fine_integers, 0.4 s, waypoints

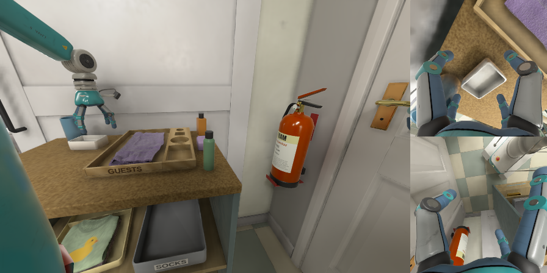R 433 -71 170, 0 -1 -100, 0 100 -1, 98, tips 0 -56 123, 96 0 108, 0 56 123, -96 0 108. L 231 700 70, 0 -1 -100, 71 -71 0, 109, tips 0 62 123, 61 0 123, 0 -61 123, -61 0 123. Base. Head 43 20. Camera 145 64 208, 69 64 -34, 68 -73 0
43330,-7108,16999,65,-31372,181,9839,0,-5587,12325,9618,0,10833,0,5593,12339,-9643,0,10831,23059,70021,7042,28978,12044,-92,10900,0,6160,12331,6075,0,12317,0,-6080,12336,-6118,0,12325,0,0,0,7521,3492

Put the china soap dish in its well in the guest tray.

43343,-7115,16994,66,-31374,177,9872,0,-5604,12322,9659,0,10797,0,5586,12327,-9659,0,10809,19169,68724,7295,29001,12203,-152,10961,0,6185,12323,6121,0,12308,0,-6126,12327,-6195,0,12284,-1,0,3,7518,3492
